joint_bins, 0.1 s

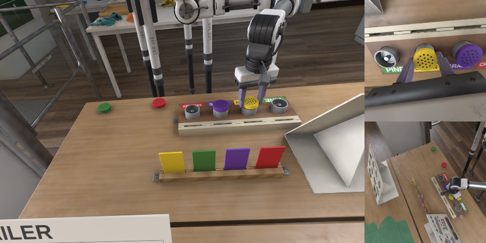R joints -58 94 88 114 85 91 138, 689 9 71, -1 0 -100, -24 -97 0, 50. Torso joints 633. Base. Camera 1087 -356 478, -70 22 -68, 38 92 -9

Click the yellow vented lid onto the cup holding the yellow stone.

128 127 130 128 130 127 128 82 128 128 128 128
